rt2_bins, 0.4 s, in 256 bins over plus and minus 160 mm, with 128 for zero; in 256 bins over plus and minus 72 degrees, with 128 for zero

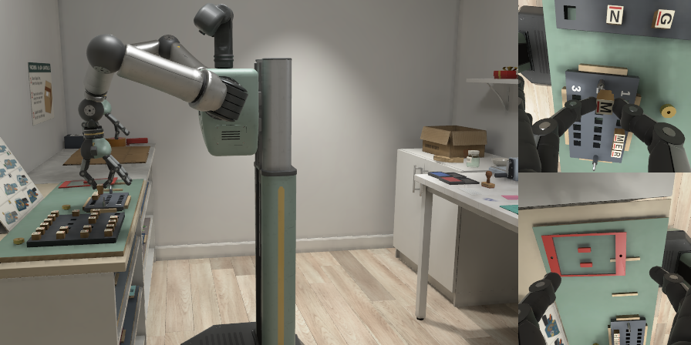R 512 -411 202, -1 -1 -100, -100 -1 1, 100, tips 0 -59 145, 23 101 130, 0 58 147, -23 102 129. L 459 71 106, -6 1 -100, 100 0 -6, 13, tips 0 16 144, 23 -89 140, 0 -14 146, -23 -89 140. Base. Camera 216 1772 454, -15 -97 -19, -99 16 0

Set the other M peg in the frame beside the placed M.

0 128 128 128 128 128 128 53 128 128 128 128 128 128 128 128 128 128 128 128 149 78 119 128 128 128 254 128 128 128 128 130 129 128 128 128 128 131 130 128 128 128
